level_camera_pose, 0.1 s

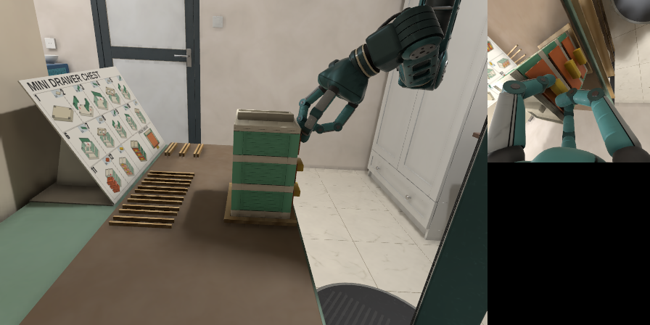R 144 162 566, -45 89 -5, 44 18 -88, 35, tips 0 -33 152, -12 -7 130, -27 16 155. Base. Camera 345, 2 38 93, 100 -5 0
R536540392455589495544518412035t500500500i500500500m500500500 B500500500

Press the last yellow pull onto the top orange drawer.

R536540391455589495544518412020t500506499m509495497
